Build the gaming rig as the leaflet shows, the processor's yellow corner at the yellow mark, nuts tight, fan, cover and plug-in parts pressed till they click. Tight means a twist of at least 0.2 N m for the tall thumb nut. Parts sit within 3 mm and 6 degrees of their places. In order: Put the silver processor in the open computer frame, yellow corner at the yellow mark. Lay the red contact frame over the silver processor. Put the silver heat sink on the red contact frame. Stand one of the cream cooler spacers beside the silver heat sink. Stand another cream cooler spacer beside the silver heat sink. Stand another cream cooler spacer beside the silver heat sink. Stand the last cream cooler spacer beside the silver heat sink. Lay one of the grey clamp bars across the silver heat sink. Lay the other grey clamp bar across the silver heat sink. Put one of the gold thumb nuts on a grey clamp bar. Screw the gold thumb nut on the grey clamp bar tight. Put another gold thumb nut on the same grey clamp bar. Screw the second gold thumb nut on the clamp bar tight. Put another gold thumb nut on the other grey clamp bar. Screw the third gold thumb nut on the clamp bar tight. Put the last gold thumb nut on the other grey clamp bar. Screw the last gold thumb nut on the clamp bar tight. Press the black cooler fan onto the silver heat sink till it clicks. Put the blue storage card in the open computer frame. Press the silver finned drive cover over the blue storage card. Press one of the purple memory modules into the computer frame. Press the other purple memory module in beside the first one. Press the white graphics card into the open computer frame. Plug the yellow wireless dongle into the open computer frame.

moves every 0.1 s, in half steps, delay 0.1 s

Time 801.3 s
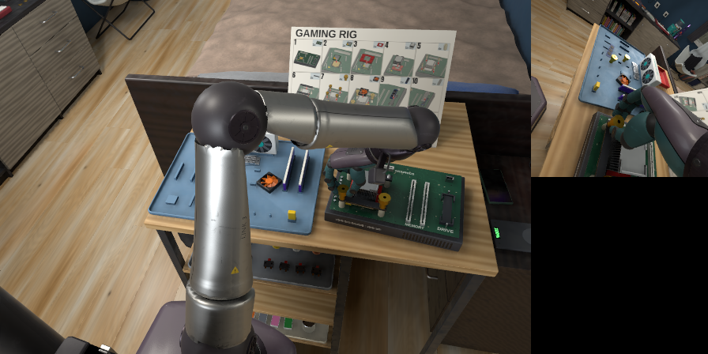C547 R529667392500600500415500553015t516532624i523561625m506563625r490540561l479540555e481580350

R497498499500554500500m499482491r500501497l500501498
R500498500500556500500
R500498500500556500500t508535483i498486494r500501498l500501498
R501498502502556499500
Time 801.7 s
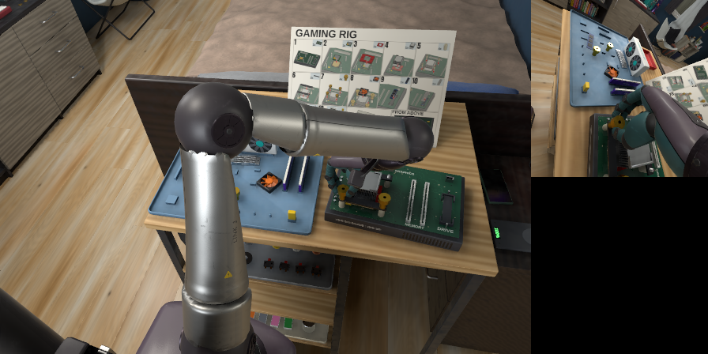C547 R528667392499600500435500576014t510533623i523560624m506563625r490541558l478541552e477577346

R500496500502554499500t511534484m500481491r500501499l500501499e465482463
R501496502502554499500
R501496502500554500500t514534484r499501499
R500496500500540500500
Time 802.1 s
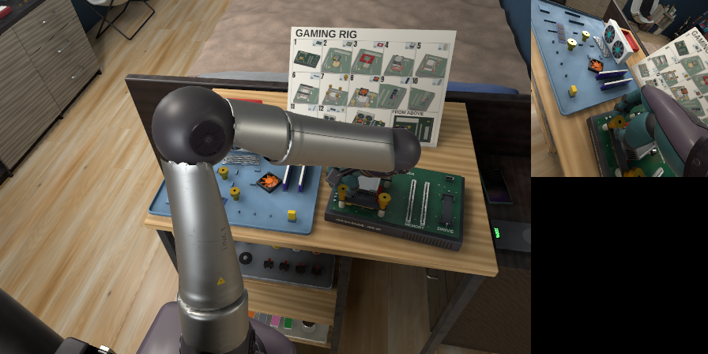C547 R528667392499600500460500592013t507533623i525558624m508563625r490542557l478542551e472574340

Rt517534483m497480490r500501499
Rt519534483
R503496501t521535483m496479489
R503496501501504497500
